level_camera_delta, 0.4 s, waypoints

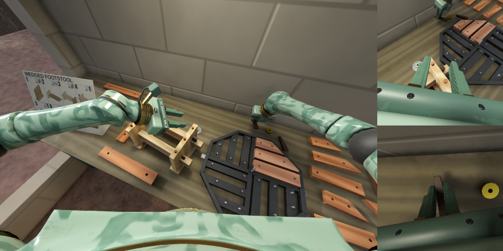R 379 558 467, 4 94 33, 98 3 -20, 14. L -27 343 288, 76 56 31, 27 17 -95, 34. Base. Camera 616, 0 80 61, 100 0 0

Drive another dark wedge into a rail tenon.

R380435476462527520486 L533496523530521535496 B500500500
